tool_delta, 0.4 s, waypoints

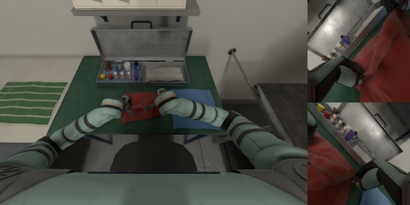R 35 483 272, 0 100 7, 0 -7 100, 1, tips 14 36 102, 18 49 104, 4 50 104. L -145 530 256, 0 100 0, 0 0 -100, 0, tips 16 -36 102, 22 -47 105, 4 -44 103. Base. Head 0 54. Camera 542, 0 88 47, 100 0 0

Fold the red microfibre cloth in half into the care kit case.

R500500500500500500499t502518490i499486494m500492497 L501500502500500500500t500479490i495517492m500504498 B500500500
